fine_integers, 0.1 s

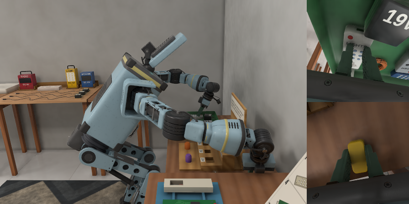R 501 -614 28, 11 33 -94, 95 -31 0, 25. L 531 157 36, -41 16 -90, -34 -94 -1, 17. Base. Camera -18 -1448 643, 14 95 -29, 99 -16 -5
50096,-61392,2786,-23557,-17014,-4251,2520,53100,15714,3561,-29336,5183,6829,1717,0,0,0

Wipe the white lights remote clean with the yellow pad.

50105,-61344,3238,-23525,-17022,-4209,1937,53078,15700,3461,-29335,5195,6836,1733,-6,-13,-5
